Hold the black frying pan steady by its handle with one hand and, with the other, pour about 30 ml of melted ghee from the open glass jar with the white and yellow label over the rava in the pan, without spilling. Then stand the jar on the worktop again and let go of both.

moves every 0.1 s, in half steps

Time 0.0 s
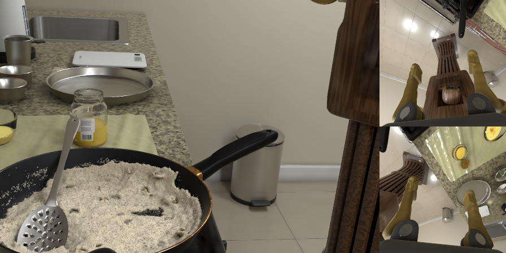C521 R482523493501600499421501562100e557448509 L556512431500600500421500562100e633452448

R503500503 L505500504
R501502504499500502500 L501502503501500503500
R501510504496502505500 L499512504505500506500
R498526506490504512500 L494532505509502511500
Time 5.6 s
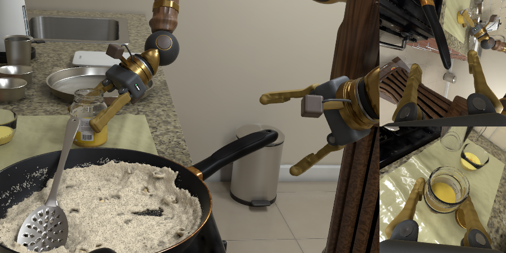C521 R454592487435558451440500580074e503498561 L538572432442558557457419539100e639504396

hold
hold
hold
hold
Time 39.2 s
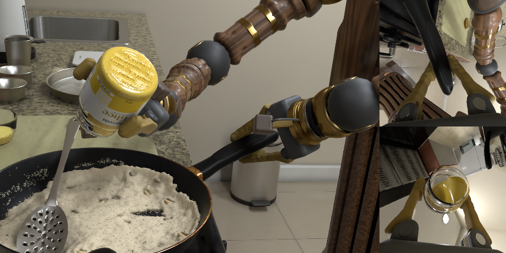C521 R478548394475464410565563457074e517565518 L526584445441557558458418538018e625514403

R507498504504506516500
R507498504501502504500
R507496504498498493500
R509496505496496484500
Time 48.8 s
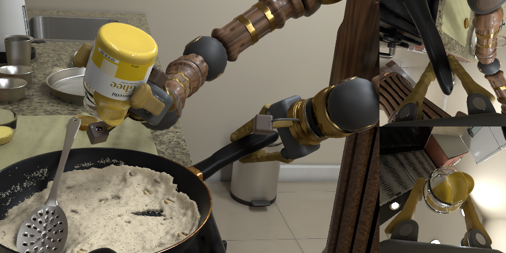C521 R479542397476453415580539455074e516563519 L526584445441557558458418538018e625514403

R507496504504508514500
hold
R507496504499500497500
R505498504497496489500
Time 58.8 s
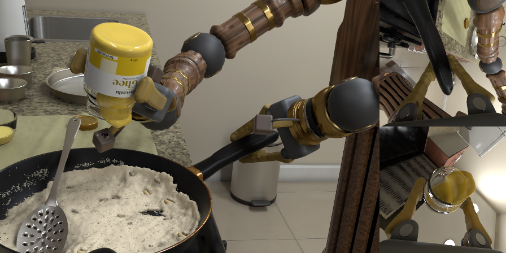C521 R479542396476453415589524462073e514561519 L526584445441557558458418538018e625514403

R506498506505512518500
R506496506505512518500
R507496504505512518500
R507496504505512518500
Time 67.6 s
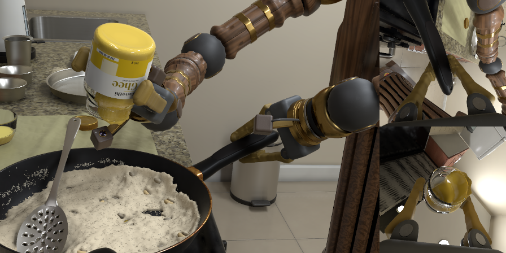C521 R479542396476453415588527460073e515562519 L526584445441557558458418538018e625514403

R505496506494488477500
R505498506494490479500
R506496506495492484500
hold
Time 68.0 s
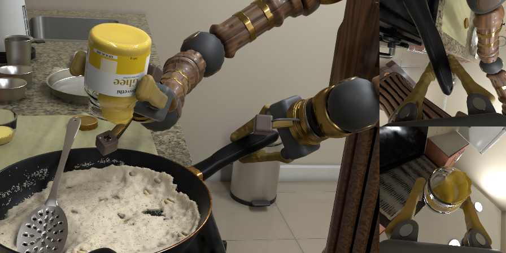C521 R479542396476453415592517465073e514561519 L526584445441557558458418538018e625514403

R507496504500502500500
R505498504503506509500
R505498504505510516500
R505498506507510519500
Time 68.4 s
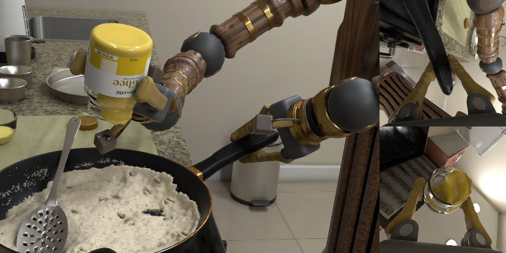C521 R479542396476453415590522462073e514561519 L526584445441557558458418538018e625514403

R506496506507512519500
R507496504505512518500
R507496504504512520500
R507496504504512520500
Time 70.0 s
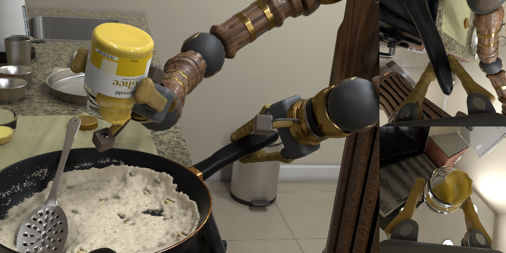C521 R479542396476453415589523462073e514561519 L526584445441557558458418538018e625514403

R505496504495490482500
R505496504496492486500
R505498506500498494500
R506498506501502503500
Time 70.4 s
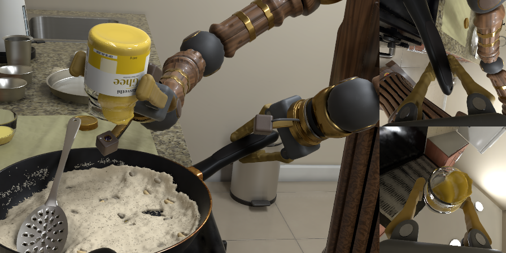C521 R479542396476453415592517465073e514561519 L526584445441557558458418538018e625514403

R506496506503508511500
R507496504504510516500
R507496504504512520500
R507498504506512521500
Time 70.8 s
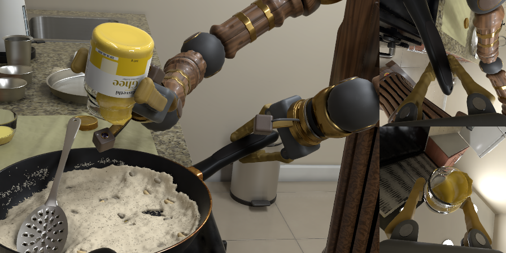C521 R479542396476453415588526460073e514561519 L526584445441557558458418538018e625514403

R505498506506512521500
R505498506507512519500
R505496504507512519500
R507496504505510518500
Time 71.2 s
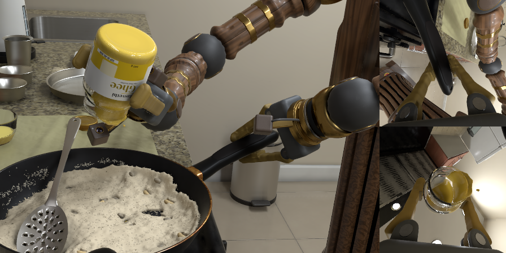C521 R479542396476453415581538456073e515562519 L526584445441557558458418538018e625514403

R506496506504508514500
R505496512
R503496518499500497500
R502496521495494488500
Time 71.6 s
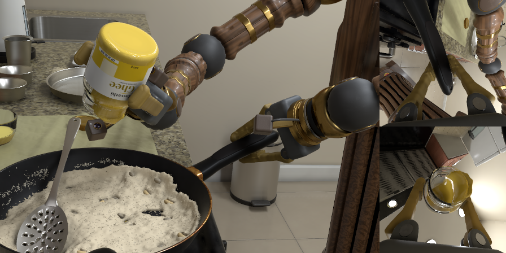C521 R478542398476453415579541455073e515562520 L526584445441557558458418538018e625514403

R501496523495490482500e500494485
R501498523494490479500e500492487
R501498523494490479500e500492487
R501496525494490479500
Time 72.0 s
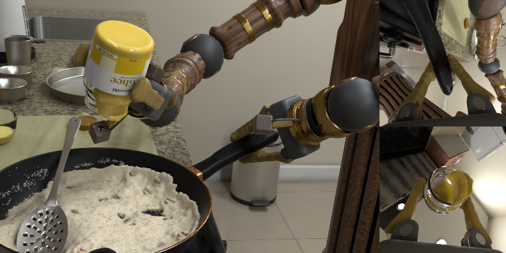C521 R478542401476453415586531458073e514563523 L526584445441557558458418538018e625514403

R501496525494488479500
R501496525494488479500
R501496523494488479500
R501498523493490481500
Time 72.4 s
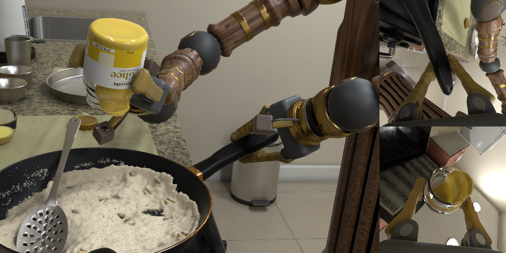C521 R477542404476453415591519464073e513562526 L526584445441557558458418538018e625514403

R503498518495492484500
R504498516497494489500
hold
hold
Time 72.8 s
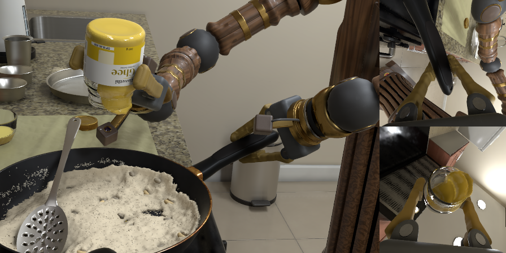C521 R477542406476453415593513467073e512562529 L526584445441557558458418538018e625514403

hold
hold
hold
hold
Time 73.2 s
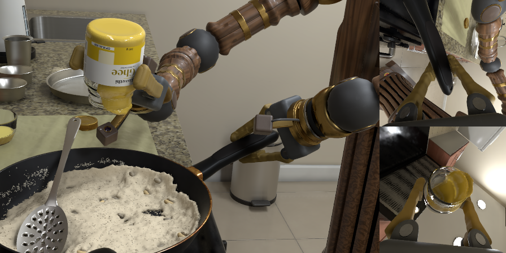C521 R477542406476453415593513467073e512562529 L526584445441557558458418538018e625514403

hold
hold
hold
hold
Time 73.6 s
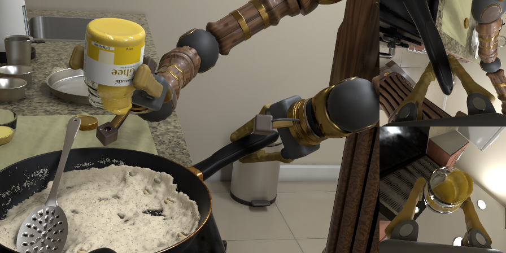C521 R477542406476453415593513467073e512562529 L526584445441557558458418538018e625514403

hold
hold
hold
hold
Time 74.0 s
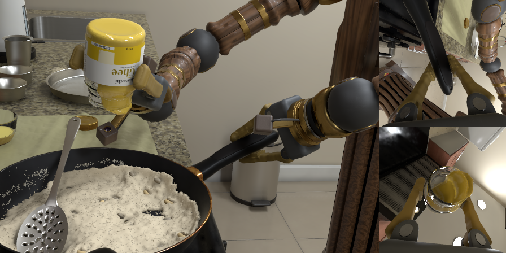C521 R477542406476453415593513467073e512562529 L526584445441557558458418538018e625514403

hold
hold
hold
hold
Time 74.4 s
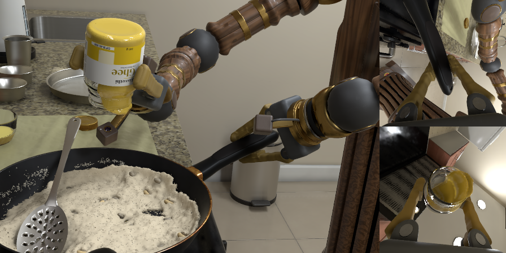C521 R477542406476453415593513467073e512562529 L526584445441557558458418538018e625514403

R506496502499502502500
R507496498501506509500
R507496490505512518500
R509496484507516525500
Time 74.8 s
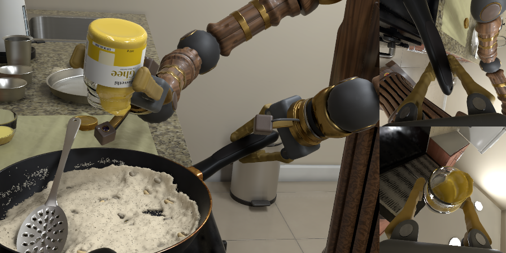C521 R477542405476453415591519463073e512562528 L526584445441557558458418538018e625514403

R510496480509520532500
R513496479510520535500
R513498479512522537500
R511496478512520537500
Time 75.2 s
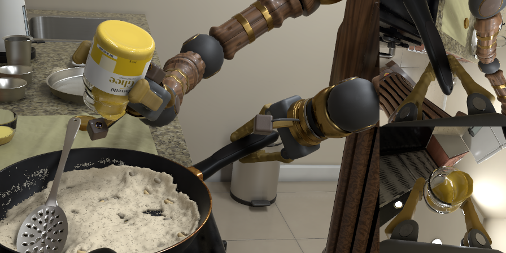C521 R478542400476453415580540455073e514563523 L526584445441557558458418538018e625514403

R510496480509518532500
R510496482507514525500
R512496489502506507500
R508496494499496491500
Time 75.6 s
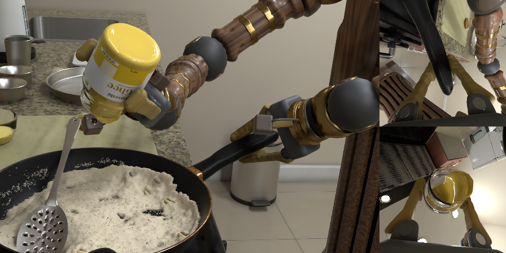C521 R478542397476453415571551451073e516563519 L526584445441557558458418538018e625514403

R508496500493488475500
R506498502491482468500
R505498504488480463500
R505496506489478461500
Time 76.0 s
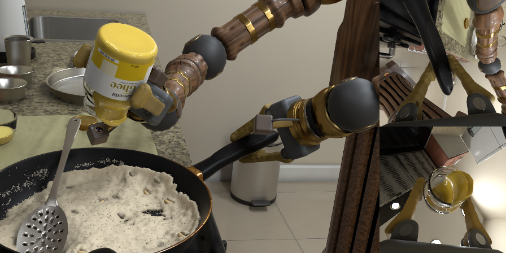C521 R479542396476453415583535457073e515562519 L526584445441557558458418538018e625514403

R506496506489478461500
R506496506490480464500
R506498506492486472500
hold
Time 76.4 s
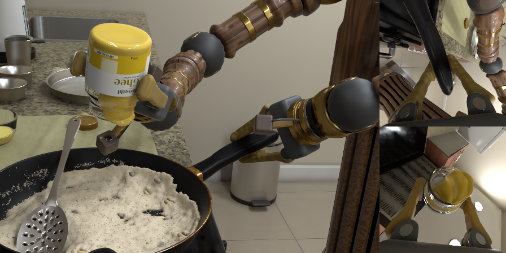C521 R479542396476453415592516465073e514561519 L526584445441557558458418538018e625514403

R505496506501504504500
R505496504506512521500
R505496504510518530500
R507498504510520535500
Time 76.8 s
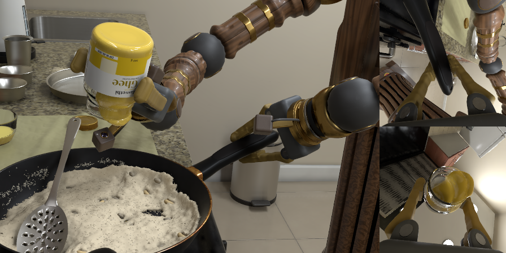C521 R478542396476453415588527460073e514561519 L526584445441557558458418538018e625514403

R507498504510522536500
R507498504512522537500
R505496504510520535500
R507496504510516530500
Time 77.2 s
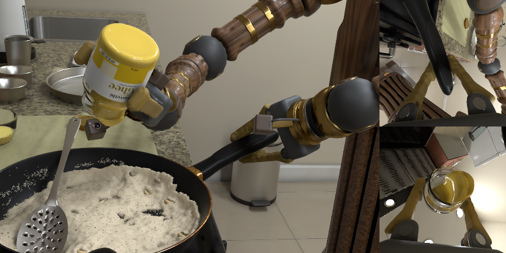C521 R479542396476453415575547453073e515563519 L526584445441557558458418538018e625514403

R506496506504508516500
R506496506498500499500
R505498506493492481500
R505496504492484470500
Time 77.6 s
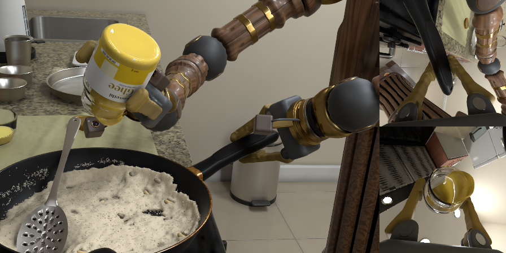C521 R479542396476452415575546453073e515563519 L526584445441557558458418538018e625514403

R505496504490480464500
R506496506489480461500
R506496506489480461500
R506496506489480461500
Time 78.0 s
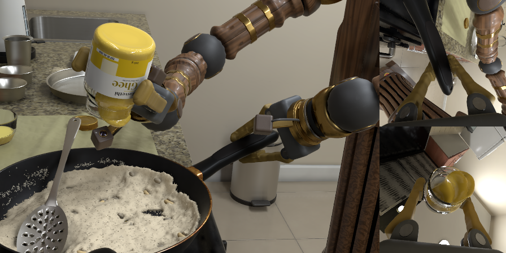C521 R479542396476453415588526460073e515562519 L526584445441557558458418538018e625514403

R505496504491482468500
R505496504494488477500
R505496504499498497500
R506498506504508514500
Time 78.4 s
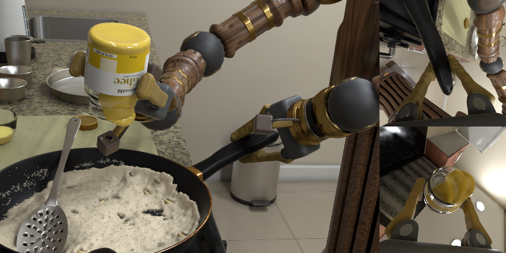C521 R479542396476453415592516465073e514561519 L526584445441557558458418538018e625514403

R506498506508516528500
R506498506511520533500
R507496504510522536500
R507496504510522536500
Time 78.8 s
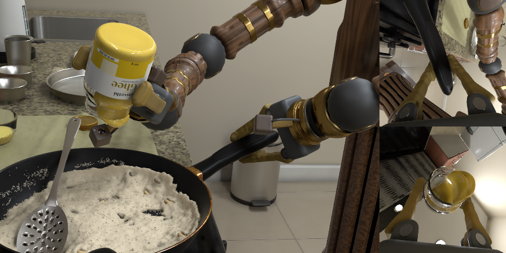C521 R479542396476453415583535457073e515562519 L526584445441557558458418538018e625514403

R505496504510520536500
R505498504510518535500
hold
R507496504502506507500
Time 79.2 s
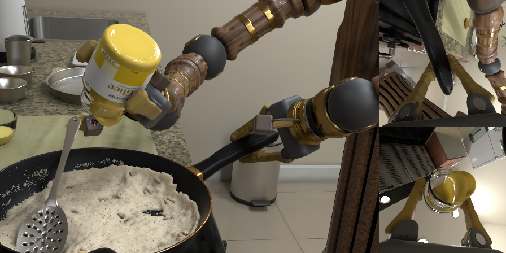C521 R479542396477453415571551452073e515562519 L526584445441557558458418538018e625514403

R506496506495496488500
R506496506491488474500
R506496506490482465500
R505496506489478461500
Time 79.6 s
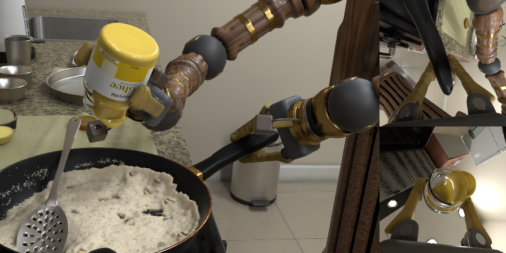C521 R479542396476453415580539455073e515563519 L526584445441557558458418538018e625514403

R505496504489478461500
R505496504489478461500
R505496504492482466500
R505498506492486472500
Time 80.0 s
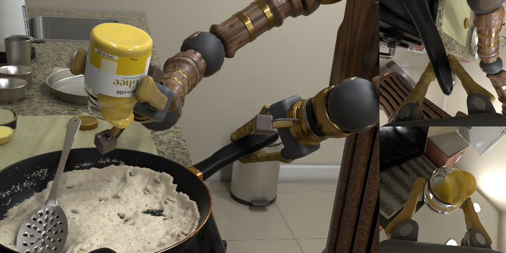C521 R479542396476453415591518464073e514561519 L526584445441557558458418538018e625514403

R506496506497494489500
R506498506501504504500
R506496506506512521500
R507498504510518530500
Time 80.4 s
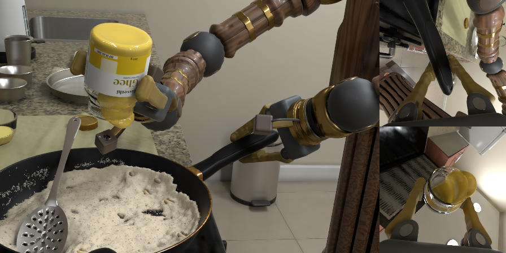C521 R479542397476453415590522462073e514561519 L526584445441557558458418538018e625514403

R507496504510520536500
R505498504511522539500
R505498504511522539500
R505498504510522535500
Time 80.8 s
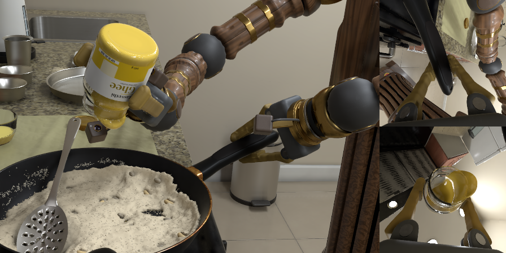C521 R479542396476453415577544454073e515562519 L526584445441557558458418538018e625514403

R506496506509516526500
hold
R506496506499498497500
R507496504493490481500
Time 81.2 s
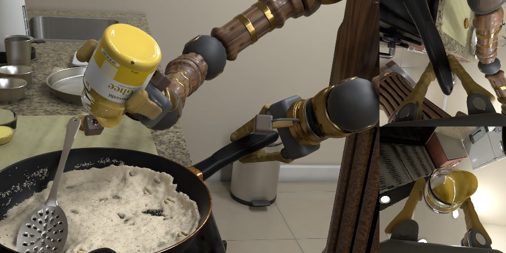C521 R479542397476453415572550452073e515563519 L526584445441557558458418538018e625514403

R505496504490484470500
R505496504488480463500
R505496506489478461500
R505496506489478461500
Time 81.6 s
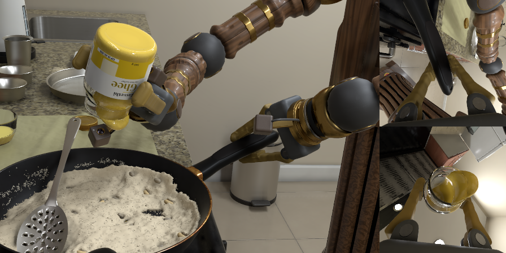C521 R479542396476453415586531459073e514561519 L526584445441557558458418538018e625514403

R505498506489480461500
R506496506490482464500
R507498504492484470500
R507496504494488479500
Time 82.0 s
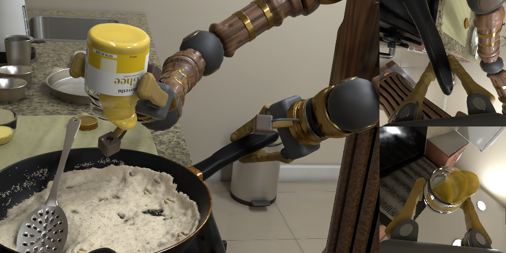C521 R479542396476453415594511467073e514560519 L526584445441557558458418538018e625514403

hold
hold
hold
hold
